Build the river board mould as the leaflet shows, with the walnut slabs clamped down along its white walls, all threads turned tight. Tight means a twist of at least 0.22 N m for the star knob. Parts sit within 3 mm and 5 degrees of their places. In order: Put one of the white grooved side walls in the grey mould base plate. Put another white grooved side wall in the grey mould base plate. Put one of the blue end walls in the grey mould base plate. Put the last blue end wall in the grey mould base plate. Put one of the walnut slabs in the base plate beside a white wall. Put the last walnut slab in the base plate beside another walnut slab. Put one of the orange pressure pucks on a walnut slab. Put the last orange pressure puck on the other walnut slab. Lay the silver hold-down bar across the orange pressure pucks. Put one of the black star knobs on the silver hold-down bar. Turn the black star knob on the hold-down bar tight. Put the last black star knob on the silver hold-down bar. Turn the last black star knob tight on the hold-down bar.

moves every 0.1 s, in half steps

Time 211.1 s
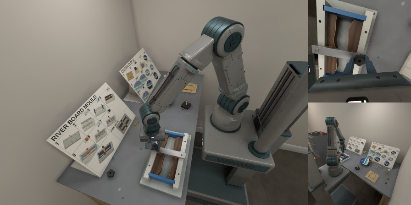C542 R489658342501600500400501502033e550538361

R500500500500518500500
R500500500500516500500
hold
hold
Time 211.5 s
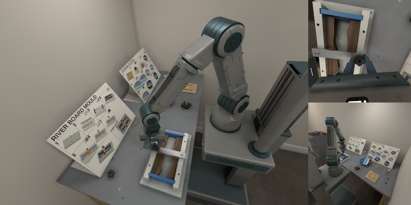C542 R489658342501600500400501509033e550538361

R500500500500504500516
hold
R500500500500502500500
hold
R500496500
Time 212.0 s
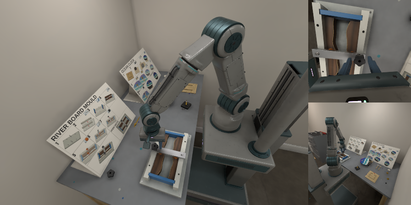C542 R489658342501600500401501511049e550538361

R496480498500498500500
R485466493500494500507
R457470482500484500500
R427488471500472500500
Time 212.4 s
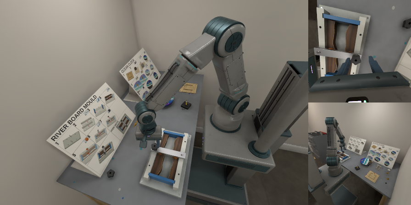C542 R484652339501600500400501503056e550538361

R410500464500466500500
R404500463500464500500
R405498460501464502500
R403500462501464502500
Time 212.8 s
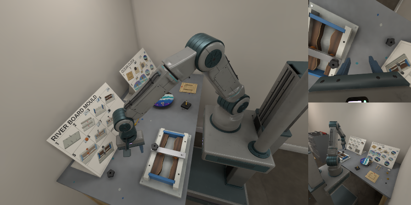C542 R464653331501600501403501478056e537547357

R403502459498464501500
R403500462498464501500
R403500462498464501500
R407502461500464503500
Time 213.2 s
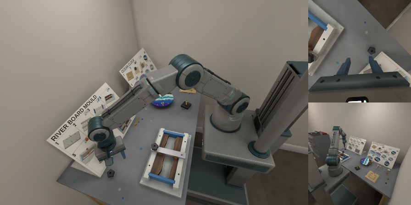C542 R444653323501600500412501453056e522561353

R422514468500466503500
R441528476501468502500
R466540487500478500500
R486540495498488501500
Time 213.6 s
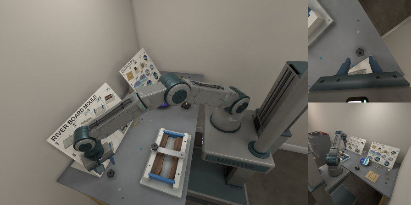C542 R433659318501600501422501437056e512576350

R500526500
hold
R500500500
hold
R500502500
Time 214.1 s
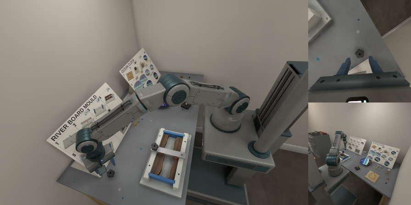C542 R433661318500600500423500436056e512577350

R500520500
R499538498502500499500
R497548500
R499546498
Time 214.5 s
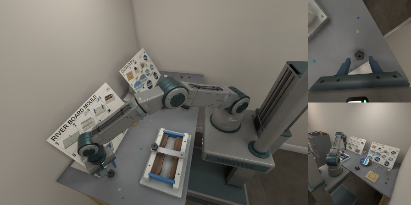C542 R433668318501600501423501436056e510580349

R500538500
R500530500
R500518500
hold
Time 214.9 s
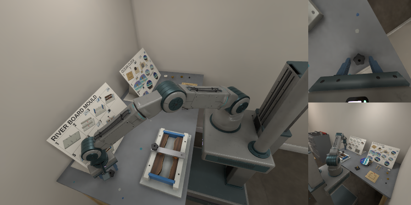C542 R433674318501600501423501436056e509583349

hold
R500498500500500500460
R500498500500500500460
R501500502500500500460
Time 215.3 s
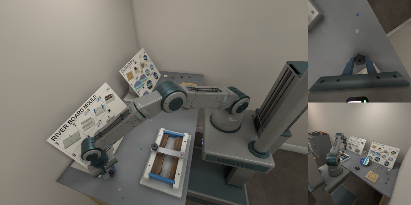C542 R433674318501600501423501436034e509583349

R501500502
hold
hold
R500476500
R502454499
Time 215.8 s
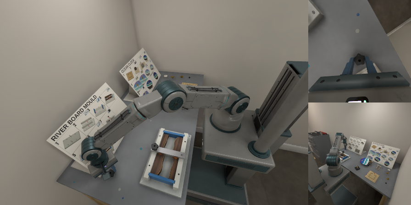C542 R433673318501600501423501436034e509582349

R507440500500494500500
R518444504500486500500
R535440507500470500500
R556436509500454500500
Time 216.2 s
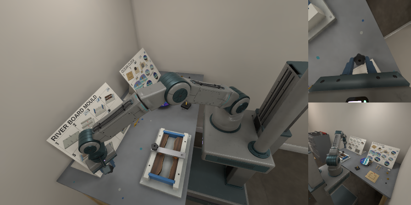C542 R437661319500600501430501429034e514573351

R569432510500442500500
R575434512502436499500
R581442513502434499500
R588452513502434499500
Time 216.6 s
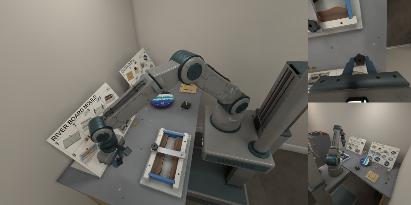C542 R452648321500600501467500406034e525556357

R594464513500434500500
R597476514500434500500
R599488514502434499500
R602496515500434497500
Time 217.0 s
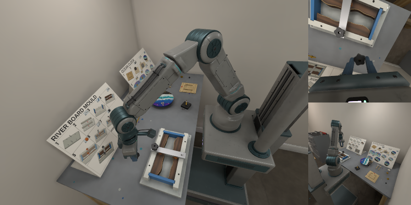C542 R471642324499600500514501401034e539544364

R605500515500436497500
R606502517502436499500
R605504515502434499500
R604508514502434499500
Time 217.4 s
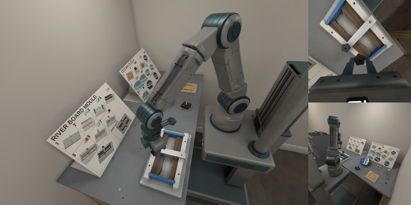C542 R493643327499600501557501418034e553535370

R602514515499434498500
R602520515499436498500
R595524515502440499500
R583526512502446499500
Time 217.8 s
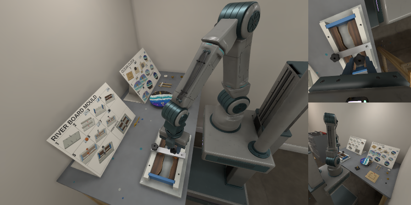C542 R514646330500600500587501451034e566531373

R555530507502462499500
R531532505500480500500
R511524502
hold
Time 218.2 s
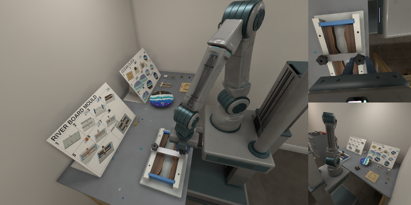C542 R522652331500600500595500468034e568530373

hold
hold
hold
R499502498499500498500
R498504497
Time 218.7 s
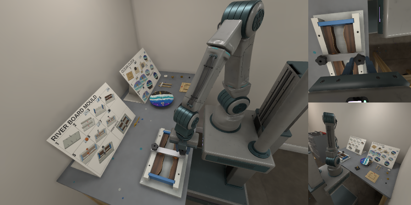C542 R522653331500600500595500468034e567530373

R498506497
R500506497
R502508499
R500510500
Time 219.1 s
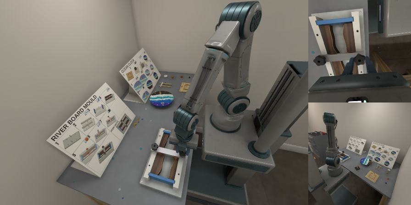C542 R522654331500600500595500468034e566531372

R500512500
R500512500
R500512500
R498508501
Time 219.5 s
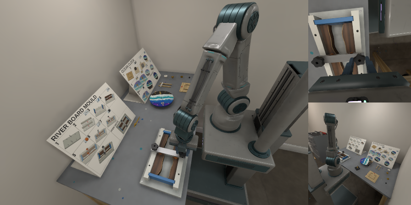C542 R522656331500600500595500468034e564531372

R500500500
hold
hold
hold
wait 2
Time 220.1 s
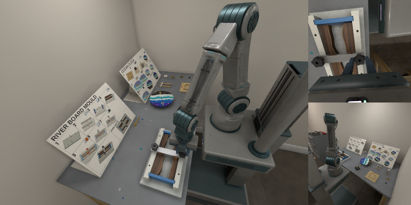C542 R522656331500600500595500468034e564531372

R500500500500520500500
R500500500500546500500
R500500500499574498500
R500500500499594498500
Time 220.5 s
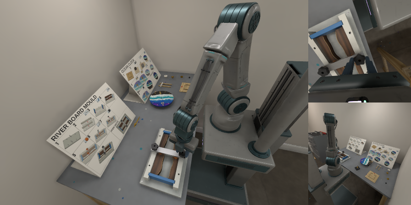C542 R521656331500600500576500435034e564531371

R500500500499604498500
R500500500499606498500
R500500500499606498500
R500500500499606498500
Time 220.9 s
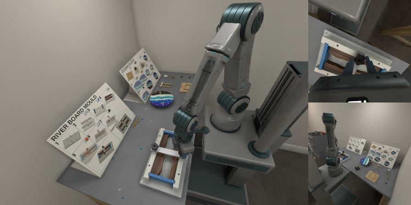C542 R521656331500600500512500401034e566531369

R499500498499606498500
R499498498499606498500
R500498497499606498500
R500498497499606498500
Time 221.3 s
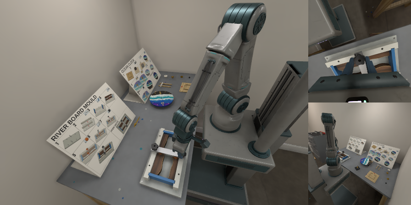C542 R521656331501600500441501420034e566531368

R500498497500606500500
R499498498500606500500
R499498498500606500500
R499498498499606498500
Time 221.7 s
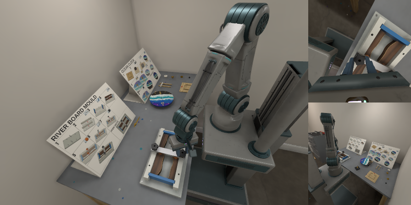C542 R521656331501600500402501482034e568531367

R500498497499606498500
R500498497499604498500
R500498497500586497500
R499498498500562497500
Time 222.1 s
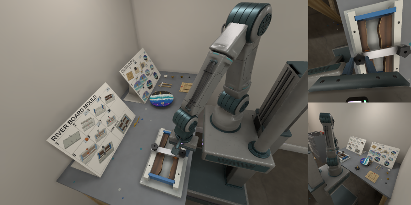C542 R522656331501600500411501546034e569531365

R499498498499534498500
hold
hold
hold
R499498498500500500511
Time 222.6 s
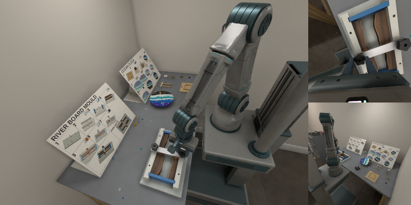C542 R522656331501600499417501555034e569531365

hold
R500500497
hold
R500502500500486500500
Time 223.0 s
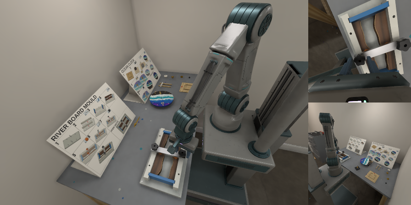C542 R521656330501600500417501555045e569531365

R501500502500466500500
R501500502500438500500
R501500502500410500500
R500500500500392500500
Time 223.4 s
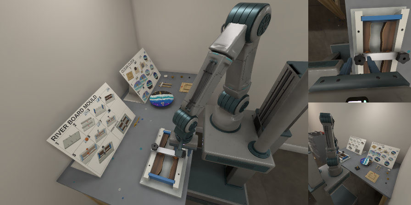C542 R522656331501600500402501518045e568531366

R500500500500386500500
R498500501500384503500
R498500501498386501500
R500498500500386500500
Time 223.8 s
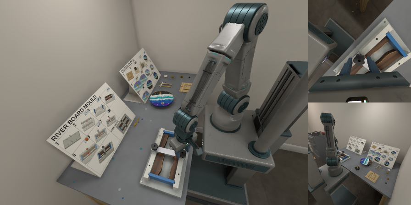C542 R521656331500600500419500441045e567531367

R500500500500386500500
R500500500500384500500
R501500502500386500500
R500500500501386502500
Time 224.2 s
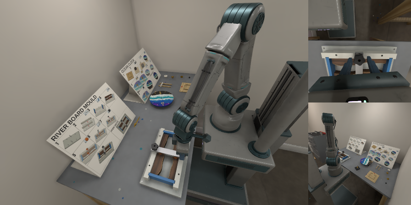C542 R521656331501600500488500401045e566531369

R500500500501386502500
R500500500500384500500
R500500500500384500500
R500500500500386500500
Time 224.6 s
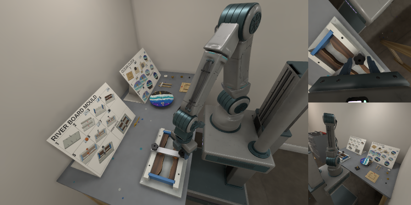C542 R521656330501600500564500423045e564531370

R501500502500386500500
R500500503500386500500
R500500500500386500500
R500500500500386500500
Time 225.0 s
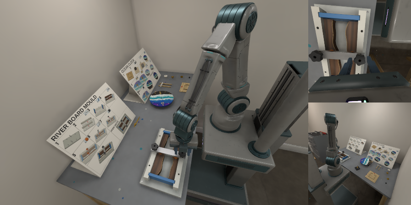C542 R521656331501600500600499494045e563532372

R500500500500386500500
R498500501500386500500
R500500500500386500500
R500500500500386500500
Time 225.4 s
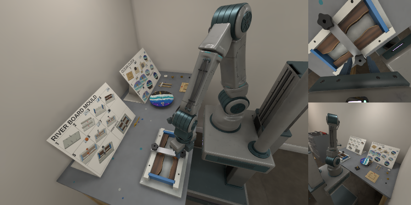C542 R521656330501600500573499568045e560532375

R501500502500386500500
R501500502498384501500
R500500500498384501500
R500500500500398500500
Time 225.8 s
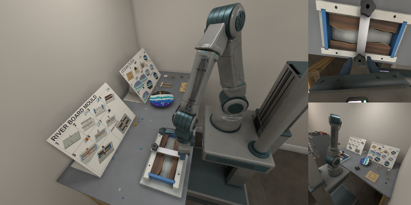C542 R522656331500600500500500600045e558533379

R498500501500420500500
R500500500500448500500
hold
hold
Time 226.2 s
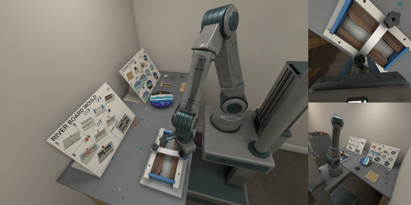C542 R522656331501600500461500592045e555534382

R500500500500500500500
R500500500500500500480
hold
hold
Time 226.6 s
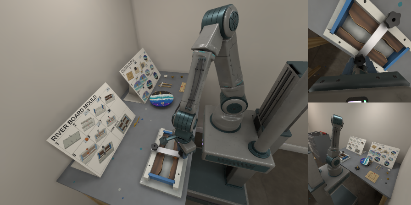C542 R521656330501600500461500592034e555534382

hold
R500500500500512500500
R500500500500534500500
R500500500500562500500
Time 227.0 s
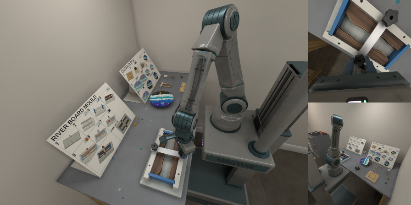C542 R521656330501600500470500595034e556534381

R500498500500590500500
R500498500500608500500
R500498500500614500500
R500498500500614500500
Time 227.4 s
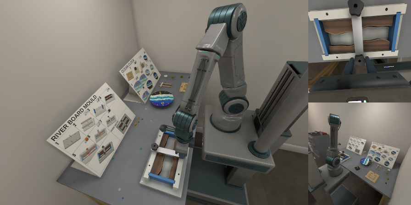C542 R521656331501600500539500592034e559533377

R500498500500614500500
R499498498500616500500
R499498498500616500500
R499498498500614500500
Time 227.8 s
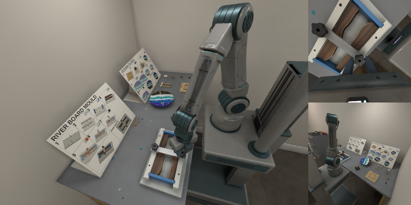C542 R522656331501600500594499534034e562532374

R499498498500614500500
R499498498500614500500
R499498498500614500500
R499498498500614500500
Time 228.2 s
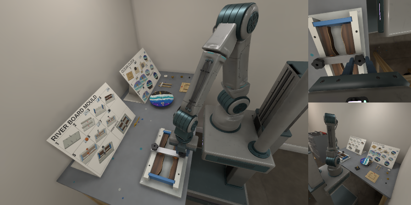C542 R522656331501600500590500456034e564532371

R499498498500616500500
R499498498500616500500
R499498498498614501500
R499498498498614501500
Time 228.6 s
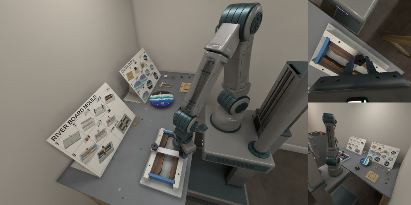C542 R522656331501600500529500404034e565531369

R499496498500614500500
R499496498499614498500
R499496498500616500500
R499496498500616500500
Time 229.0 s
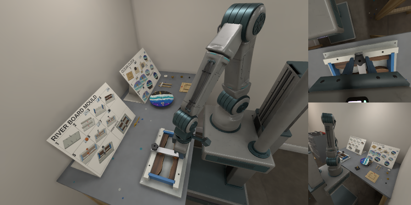C542 R522656331501600500450501413034e566531368

R499496498500614500500
R499496498500614500500
R499496498500614500500
R499496498500616500500
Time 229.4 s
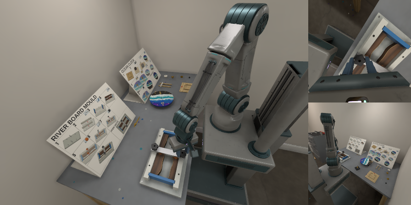C542 R522656331501600500403501476034e567531366

R500496500500616500500
R500496500500602500500
R500496500500580500500
R500496500500552500500
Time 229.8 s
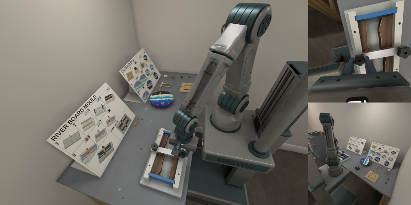C542 R521656331500600500411500546034e568531365

R500496500500524500500
hold
hold
R500498500500500500511
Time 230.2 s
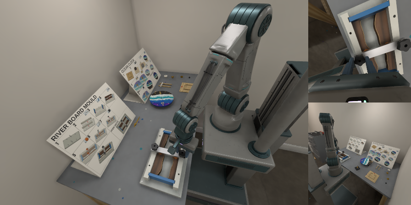C542 R521656331500600500416500555034e569531365

R500498500500498500500
R500500500500478500500
R500500500500452500500
R501500502500422500500
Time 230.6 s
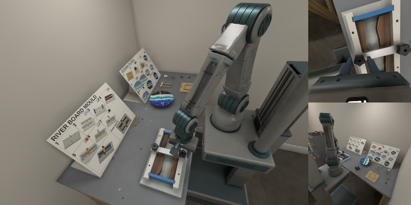C542 R521656330500600500409500541045e568531365

R503500500500400500500
R501500502500388500500
R500500500500386500500
R500500500500386500500
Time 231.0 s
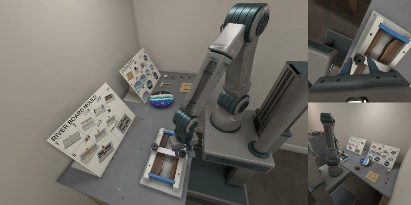C542 R521656331500600500405500468045e567531366

R500500500500386500500
R498500501500384500500
R498500501500384500500
R500500500500386500500
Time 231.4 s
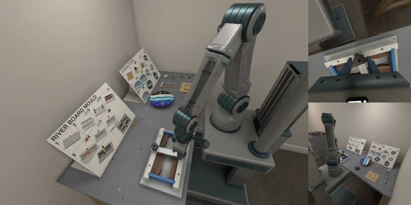C542 R521656331501600500459500409045e566531368

R501500502500386500500
R501500502500386500500
R500500500500386500500
R500500500500386500500
